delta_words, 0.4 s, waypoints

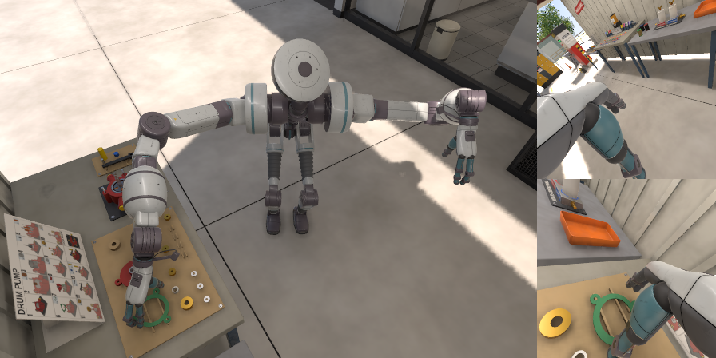R -414 1168 454, 0 100 -2, -36 -2 -93, 119, tips 21 -14 152, 33 128 154, 9 131 155. L 707 970 909, 0 100 0, -2 0 100, 119, tips 21 14 152, 30 -130 154, 6 -130 154. Base. Camera 1230, 0 75 66, 100 0 0

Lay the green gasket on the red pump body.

R right 1 down 46 near 3 tipaway 0t500500500i500502500m500500500 L right 0
